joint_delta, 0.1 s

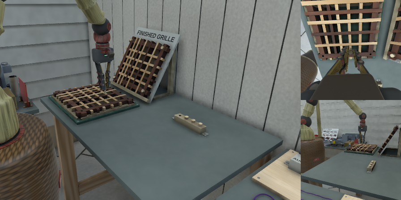R joints -51 23 27 85 -1 44 -59, 415 477 973, 1 -1 -100, 93 37 1, 15. Torso joints 274. Base. Camera 277 -703 1386, 28 88 -39, 96 -29 2

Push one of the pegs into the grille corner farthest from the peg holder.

R451501500497506501545485 B500500500
